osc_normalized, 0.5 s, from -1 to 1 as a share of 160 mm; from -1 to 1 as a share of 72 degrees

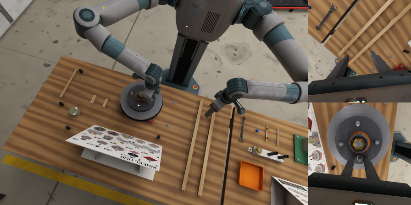R 528 -143 140, 0 1 -100, -98 18 0, 33. L 507 199 178, 0 0 -100, 80 -60 0, 80. Base. Camera 932 -59 1044, -39 -6 -92, -29 95 6

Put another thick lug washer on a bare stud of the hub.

[0.111, 0.193, 0.181, 0.000, 0.000, 0.000, 0.48, -0.003, -0.003, 0.002, 0.000, 0.000, 0.000, -0.24, 0.000, 0.000, 0.000]
